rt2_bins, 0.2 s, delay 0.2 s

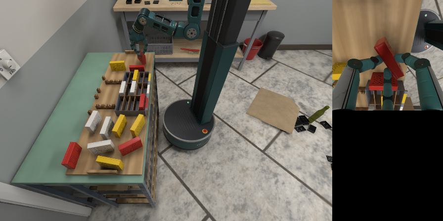R 365 -165 947, 0 0 -100, -68 73 0, 27, tips 0 -19 152, 22 13 153, -18 10 152. Base. Camera 495 778 1505, -19 -59 -78, -95 32 -1

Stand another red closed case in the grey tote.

0 141 163 149 128 128 122 233 128 128 128 128 128 128 128 128 128 128 128 128
